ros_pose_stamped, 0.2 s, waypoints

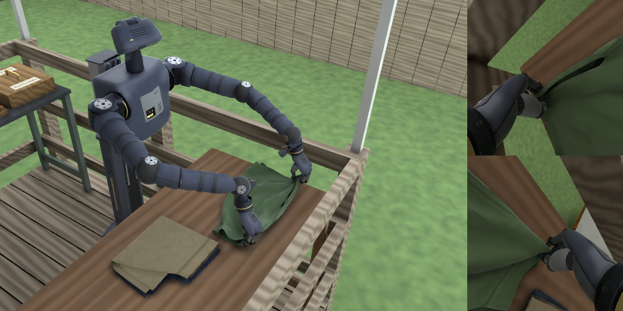R 678 -226 49, -29 -20 -94, 96 -4 -29, 0, tips 19 53 119, 23 64 127, 4 48 123, -12 49 122, -27 51 109. L 706 185 44, -29 3 -96, -95 7 29, 0, tips 17 -45 122, 21 -59 126, 5 -56 125, -13 -51 122, -28 -53 109. Base. Camera 1149 -1212 1224, -38 71 -59, 88 48 2
right_pose: {position: {x: 0.6781, y: -0.2257, z: 0.0491}, orientation: {x: -0.699, y: -0.693, z: 0.176, w: 0.033}}
right_gripper: {position: 0.0000}
right_thumb: {thumb_x: 0.0186, thumb_y: 0.0527, thumb_z: 0.1193}
right_index: {index_x: 0.0231, index_y: 0.0638, index_z: 0.1273}
right_middle: {middle_x: 0.0036, middle_y: 0.0477, middle_z: 0.1226}
right_ring: {ring_x: -0.0123, ring_y: 0.0494, ring_z: 0.1218}
right_little: {little_x: -0.0273, little_y: 0.0512, little_z: 0.1093}
left_pose: {position: {x: 0.7064, y: 0.1847, z: 0.0441}, orientation: {x: 0.673, y: -0.725, z: -0.109, w: 0.098}}
left_gripper: {position: 0.0000}
left_thumb: {thumb_x: 0.0174, thumb_y: -0.0446, thumb_z: 0.1219}
left_index: {index_x: 0.0209, index_y: -0.0594, index_z: 0.1259}
left_middle: {middle_x: 0.0048, middle_y: -0.0564, middle_z: 0.1247}
left_ring: {ring_x: -0.0127, ring_y: -0.0514, ring_z: 0.1220}
left_little: {little_x: -0.0278, little_y: -0.0531, little_z: 0.1094}
base: {forward: 0.0000, left: 0.0000, turn_left: 0.000}

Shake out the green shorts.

right_pose: {position: {x: 0.6792, y: -0.2264, z: 0.0488}, orientation: {x: -0.699, y: -0.692, z: 0.176, w: 0.033}}
right_thumb: {thumb_x: 0.0209, thumb_y: 0.0788, thumb_z: 0.1018}
right_index: {index_x: 0.0190, index_y: 0.0322, index_z: 0.1138}
right_middle: {middle_x: 0.0046, middle_y: 0.0432, middle_z: 0.1197}
right_ring: {ring_x: -0.0123, ring_y: 0.0499, ring_z: 0.1219}
right_little: {little_x: -0.0273, little_y: 0.0517, little_z: 0.1093}
left_pose: {position: {x: 0.7068, y: 0.1846, z: 0.0437}, orientation: {x: 0.673, y: -0.725, z: -0.109, w: 0.098}}
left_thumb: {thumb_x: 0.0211, thumb_y: -0.0785, thumb_z: 0.1008}
left_index: {index_x: 0.0195, index_y: -0.0331, index_z: 0.1137}
left_middle: {middle_x: 0.0049, middle_y: -0.0463, middle_z: 0.1191}
left_ring: {ring_x: -0.0127, ring_y: -0.0511, ring_z: 0.1219}
left_little: {little_x: -0.0278, little_y: -0.0530, little_z: 0.1094}
base: {forward: -0.0001, left: 0.0000, turn_left: 0.000}
